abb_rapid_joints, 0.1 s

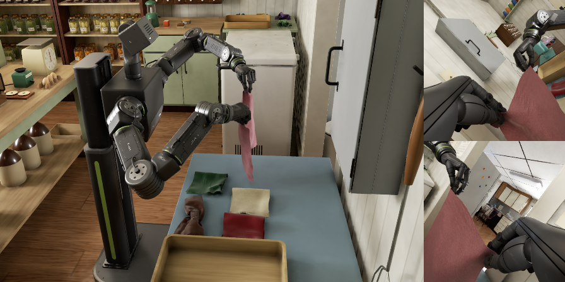R joints 52 62 -32 126 83 -50 15, 486 -139 1043, 28 46 -84, 64 56 52, 0, tips 13 34 105, 20 44 106, 5 41 105, -9 36 47, -18 35 43. L joints 129 59 -118 119 128 -18 -20, 487 80 1076, 27 -47 -84, -41 73 -54, 0, tips 13 -36 106, 22 -41 105, 4 -41 107, -8 -36 47, -18 -35 43. Torso joints 617. Base. Camera 561 -1469 1675, -13 87 -47, 99 13 -3
T_ROB_R: MoveAbsJ [52.1,62.1,-31.7,125.5,83.0,-50.2,14.6], vmax, fine, tool0;
T_ROB_R: g_MoveTo 0.0;
T_ROB_R: Set_thumb [12.8,34.1,105.0];
T_ROB_R: Set_index [20.4,43.7,105.9];
T_ROB_R: Set_middle [4.6,41.4,105.4];
T_ROB_R: Set_ring [-8.6,35.9,46.7];
T_ROB_R: Set_little [-18.3,35.4,42.5];
T_ROB_L: MoveAbsJ [129.4,59.2,-118.2,119.1,128.4,-18.0,-19.9], vmax, fine, tool0;
T_ROB_L: g_MoveTo 0.0;
T_ROB_L: Set_thumb [12.6,-35.5,105.7];
T_ROB_L: Set_index [21.7,-40.7,105.1];
T_ROB_L: Set_middle [3.8,-41.3,106.6];
T_ROB_L: Set_ring [-8.5,-36.3,47.0];
T_ROB_L: Set_little [-18.3,-35.3,42.9];
Set_torso [617.3];
Set_base [0.0,0.0,0.0];

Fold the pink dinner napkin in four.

T_ROB_R: MoveAbsJ [52.1,64.7,-30.4,129.6,82.5,-50.1,13.0], vmax, fine, tool0;
T_ROB_R: Set_thumb [13.8,47.6,100.2];
T_ROB_R: Set_index [18.2,36.8,103.5];
T_ROB_R: Set_middle [4.4,35.3,102.4];
T_ROB_R: Set_ring [-8.7,36.0,46.6];
T_ROB_R: Set_little [-17.9,35.0,42.8];
T_ROB_L: MoveAbsJ [129.0,62.2,-119.4,123.5,126.6,-16.9,-20.4], vmax, fine, tool0;
T_ROB_L: g_MoveTo 0.4;
T_ROB_L: Set_thumb [13.7,-51.9,100.2];
T_ROB_L: Set_index [18.2,-33.5,102.4];
T_ROB_L: Set_middle [4.0,-32.3,101.9];
T_ROB_L: Set_ring [-8.6,-36.2,46.7];
T_ROB_L: Set_little [-17.9,-35.1,43.2];
Set_base [0.1,0.0,0.0];
